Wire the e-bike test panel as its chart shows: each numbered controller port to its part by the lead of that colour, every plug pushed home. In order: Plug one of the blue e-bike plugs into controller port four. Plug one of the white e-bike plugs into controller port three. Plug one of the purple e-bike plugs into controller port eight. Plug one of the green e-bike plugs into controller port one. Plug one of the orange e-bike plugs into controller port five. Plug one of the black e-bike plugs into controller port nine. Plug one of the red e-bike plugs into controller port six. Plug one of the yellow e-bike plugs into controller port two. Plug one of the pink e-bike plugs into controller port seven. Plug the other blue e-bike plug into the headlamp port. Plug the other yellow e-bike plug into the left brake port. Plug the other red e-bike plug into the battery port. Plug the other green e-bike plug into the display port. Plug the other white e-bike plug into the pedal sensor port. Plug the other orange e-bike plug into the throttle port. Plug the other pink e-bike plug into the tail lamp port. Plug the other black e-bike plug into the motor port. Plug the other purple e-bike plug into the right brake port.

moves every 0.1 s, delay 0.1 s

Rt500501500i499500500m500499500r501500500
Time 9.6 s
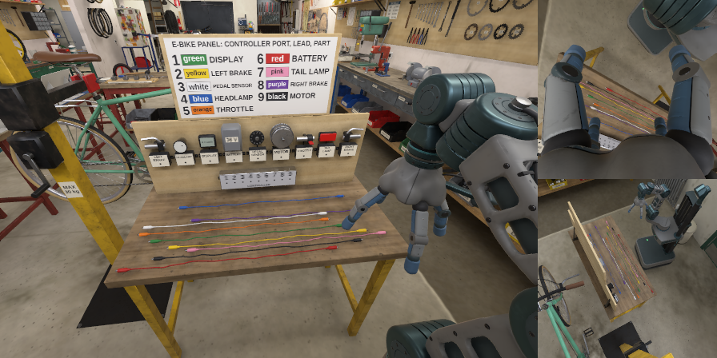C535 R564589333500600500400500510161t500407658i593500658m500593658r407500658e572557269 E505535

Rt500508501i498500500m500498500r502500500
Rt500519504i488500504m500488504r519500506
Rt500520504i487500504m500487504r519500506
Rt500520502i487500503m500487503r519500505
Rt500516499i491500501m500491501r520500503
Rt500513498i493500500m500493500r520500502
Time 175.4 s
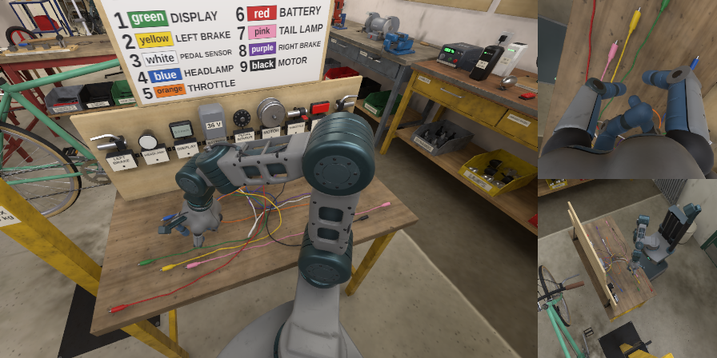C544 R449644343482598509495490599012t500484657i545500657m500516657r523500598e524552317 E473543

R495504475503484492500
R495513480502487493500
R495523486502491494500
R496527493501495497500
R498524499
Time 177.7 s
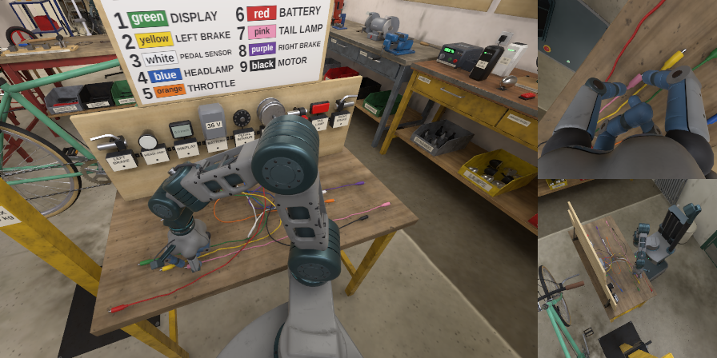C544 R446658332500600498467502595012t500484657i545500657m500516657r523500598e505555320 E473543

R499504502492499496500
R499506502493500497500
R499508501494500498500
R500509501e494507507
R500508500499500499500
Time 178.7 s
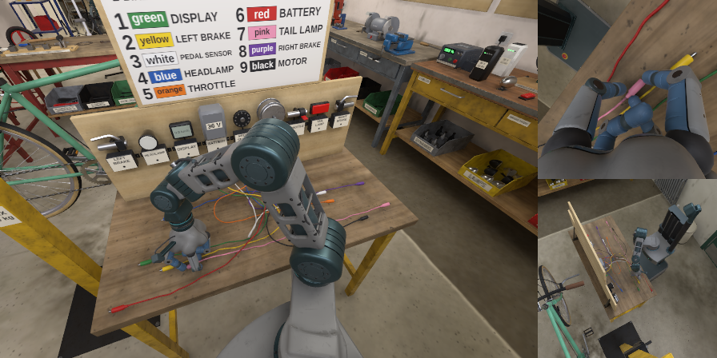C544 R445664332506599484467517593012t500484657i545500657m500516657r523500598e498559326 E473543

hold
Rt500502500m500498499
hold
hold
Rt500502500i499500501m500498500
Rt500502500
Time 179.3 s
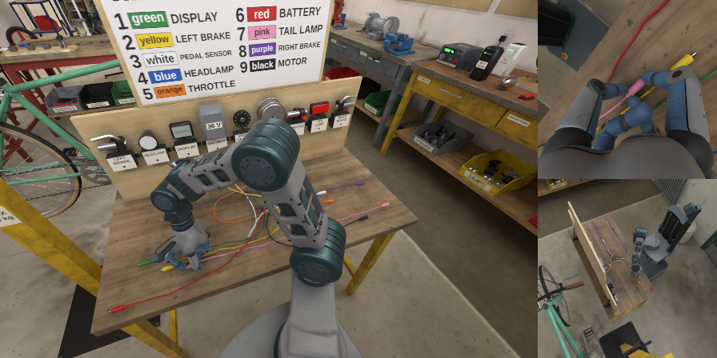C544 R445664332506599484467517593009t500486657i545500657m500514657r523500598e498559326 E473543

Rt500502500
Rt500503499m500498499
Rt500503499i501500500m500497499
Rt500503499
Rt500503499
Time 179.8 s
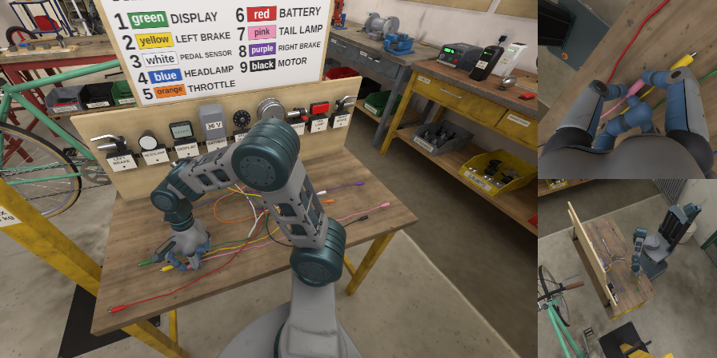C544 R445664332506599484467517593005t500489657i545500658m500513657r523500598e498559326 E473543

Ri499500500
hold
hold
R500499500t500501500
R500497501500500501500
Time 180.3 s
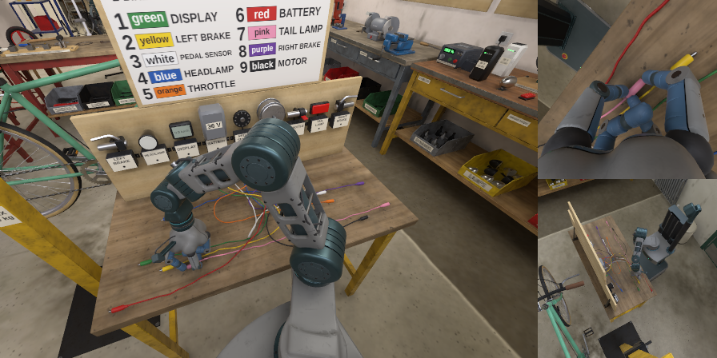C544 R445664332506599484467517593004t500490657i545500658m500513657r523500598e498559326 E473543

R500494501499501503500m501498499
R501491501498501505500i501500500m501498499
R501489502497501507500t500502499m501498499
R500488503497501509500m501498499
R500488503496502509500
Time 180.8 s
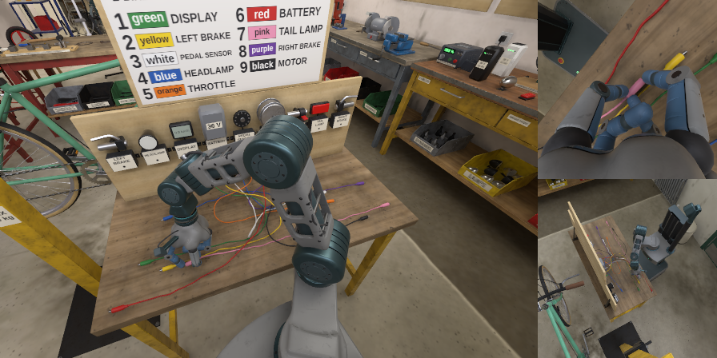C544 R445659333498598481467517593004t500490657i545500658m500513657r523500598e503557326 E473543

R501488503496502509500
R501490503497501508500
R501491502498501506500
R500495501498501504500
hold
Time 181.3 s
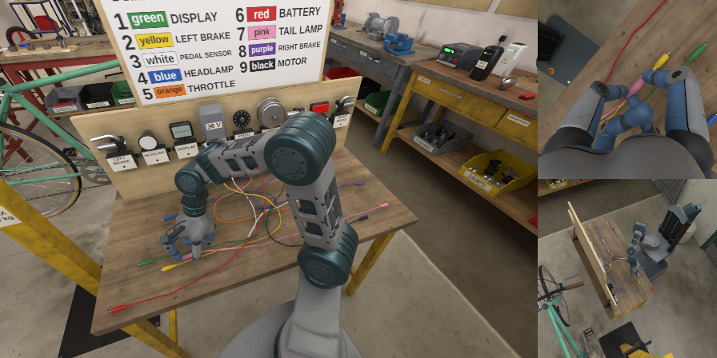C544 R445654334484596477467517593004t500490657i546500658m500513657r523500598e512556326 E473543

R500500500
hold
hold
Ri492500502
hold
Ri492500502
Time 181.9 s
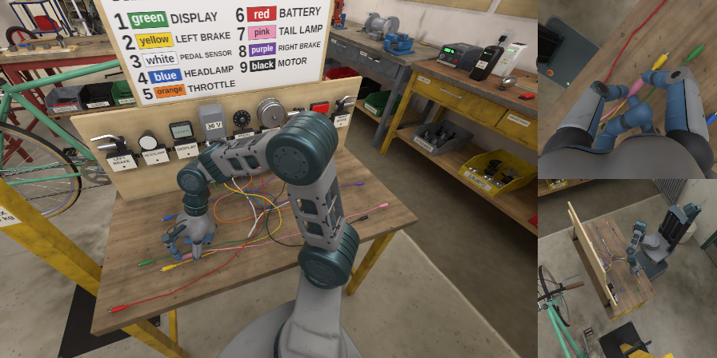C544 R445654334483596476467517593004t500490657i544500659m500513657r523500598e513556326 E473543

Ri491500501
Ri489500499
Ri487500498
Ri486500497
hold
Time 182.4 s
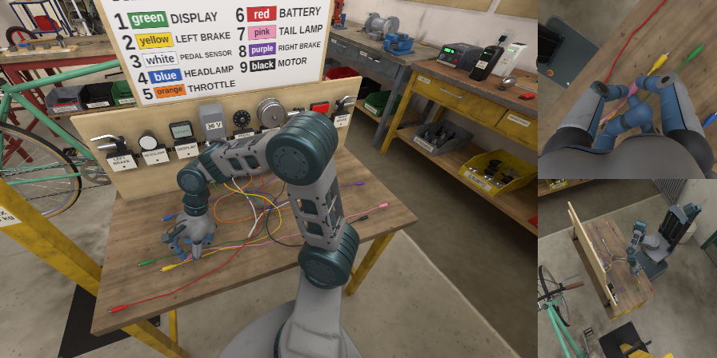C544 R445654334483596476467517593004t500490657i530500659m500513657r523500598e513556326 E473543

hold
hold
hold
R500498501i499500500
R503489504i498500499
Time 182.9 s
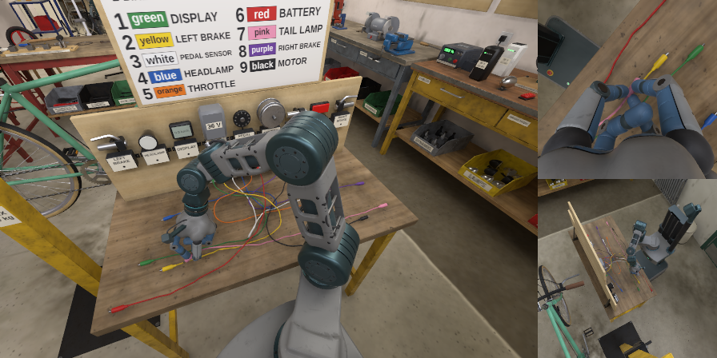C544 R445654334483596476467517593004t500490657i523500658m500513657r523500598e513556326 E473543

R507480508500502500500
R514478515500508502500i497500499
R520482521501514504500i497500499
R524488524501517505500
R525493524501517505500
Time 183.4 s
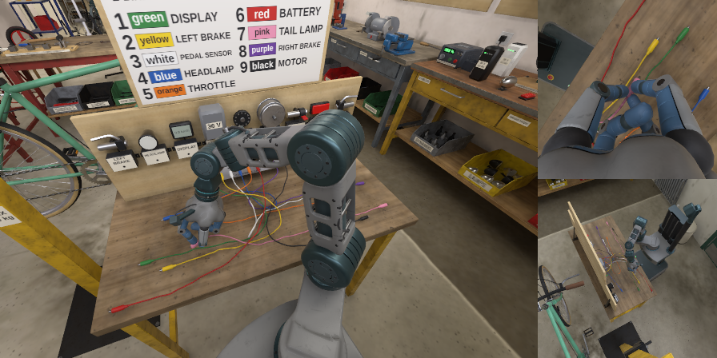C544 R452645341476595480480515597004t500490657i521500657m500513657r523500598e521554324 E473543

R524496523501518505500
R524497523501518505500i501500500
R524496523502518505500
R523496524503518505500i502500501
R523496523503518504500
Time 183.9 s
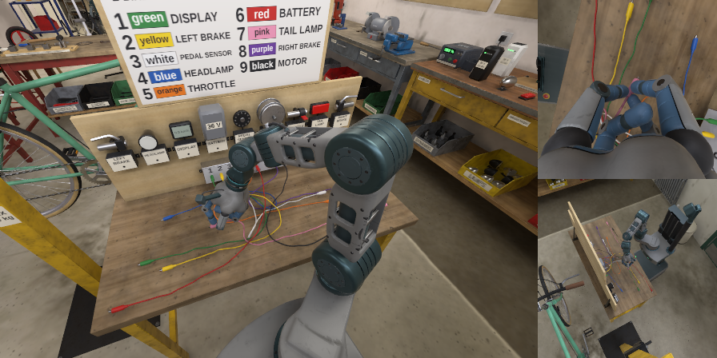C544 R464643354462592493511512599004t500490657i521500657m500513657r523500598e535552317 E473543

R524496523503517504500
R524496523504518504500
R523496523504518504500
R523497522504518504500
R523497523504518504500
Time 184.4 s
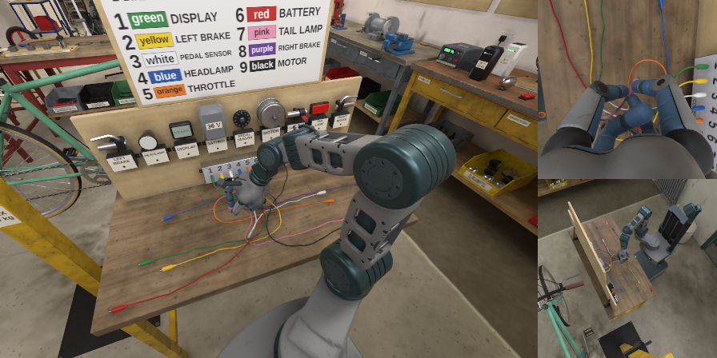C544 R476640367456589512541509591004t500490657i522500658m500513657r523500598e545551310 E473543

R523496523505518504500
R522496523505517503500
R522496523505517503500
R522496523505518502500
R522496523506518502500
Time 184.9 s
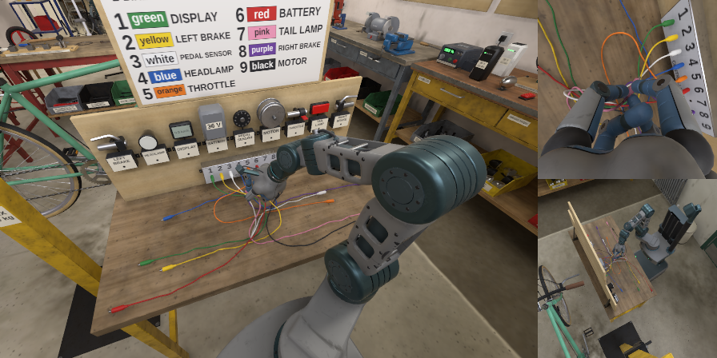C544 R488638379457584533568506573004t500490657i522500658m500513657r523500598e549552304 E473543

R522496523506518502500e507501495
R522496523506518501500
R522496523506518501500
R520497526506518501500
R518500529505517500500
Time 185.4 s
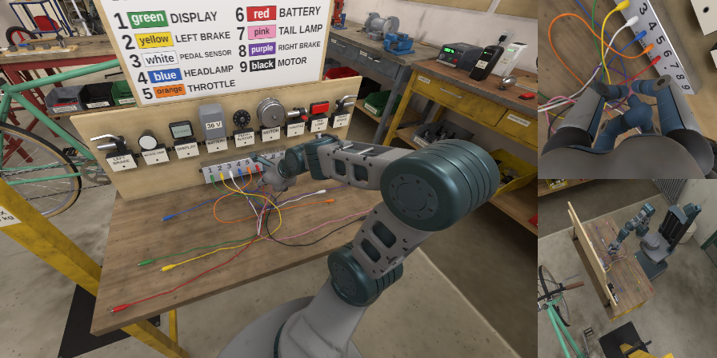C544 R500636392469578554588502548004t500490657i522500658m500513657r523500598e552552301 E473543

R509507537504513500500
R497514543503508500500
R491521540502504500500
R491524532
R493523520
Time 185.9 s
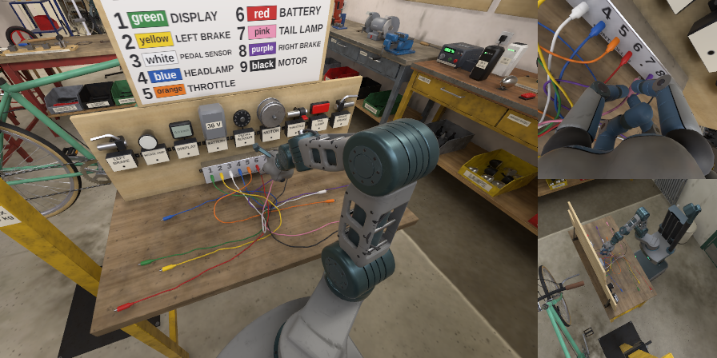C544 R502642412479576562595500532004t500490657i522500658m500513657r523500598e542552315 E473543

R495521512
R497512505
hold
hold
hold
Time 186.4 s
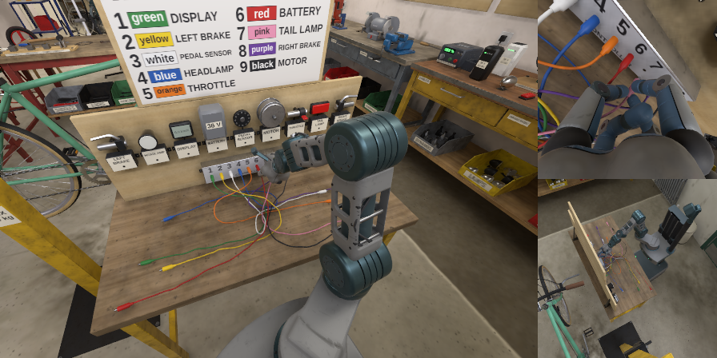C544 R500649417479575562595500532004t500490657i522500658m500513657r523500598e537554325 E473543

hold
hold
hold
hold
hold
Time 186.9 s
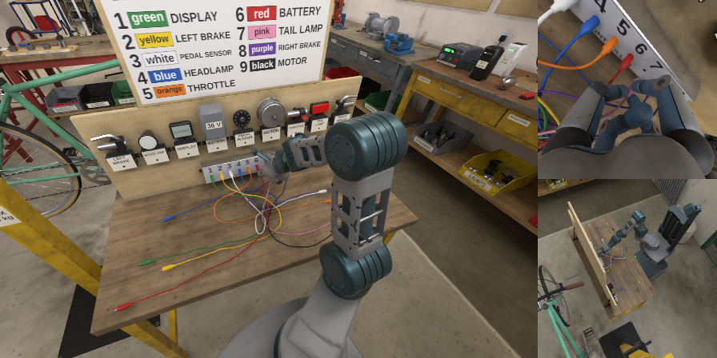C544 R500649416479575562595500532004t500490657i522500658m500513657r523500598e537554325 E473543

R499500501
R498501504501500500500
R497501508502500500500
R497500508
R498500507501500501500
